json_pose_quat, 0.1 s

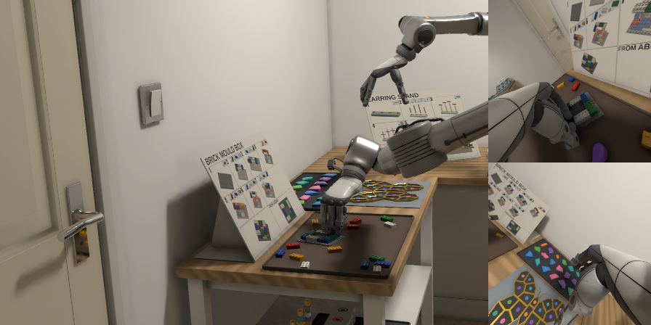R 525 -422 296, 0 0 -100, 100 0 0, 104, tips 9 -10 133, 25 112 135, 7 113 135, -11 113 131. L 655 50 17, 11 10 -99, -37 -92 -13, 1, tips 18 -38 122, 19 -64 123, 7 -47 72, -11 -44 64. Camera 469 1637 528, 24 -95 -19, -97 -23 -6
{"right": {"position": [0.525, -0.422, 0.296], "rotation": [0.001, -0.707, -0.707, 0.001], "gripper": 0.104, "thumb": [0.009, -0.010, 0.133], "index": [0.025, 0.112, 0.135], "middle": [0.007, 0.113, 0.135], "ring": [-0.011, 0.113, 0.131]}, "left": {"position": [0.655, 0.050, 0.017], "rotation": [0.059, -0.979, 0.192, -0.042], "gripper": 0.001, "thumb": [0.018, -0.038, 0.122], "index": [0.019, -0.064, 0.123], "middle": [0.007, -0.047, 0.072], "ring": [-0.011, -0.044, 0.064]}}

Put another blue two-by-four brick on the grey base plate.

{"right": {"position": [0.526, -0.422, 0.297]}, "left": {"position": [0.657, 0.052, 0.016], "rotation": [0.027, -0.984, 0.171, -0.034], "gripper": 0.000, "thumb": [0.017, -0.041, 0.120], "index": [0.019, -0.061, 0.122]}}
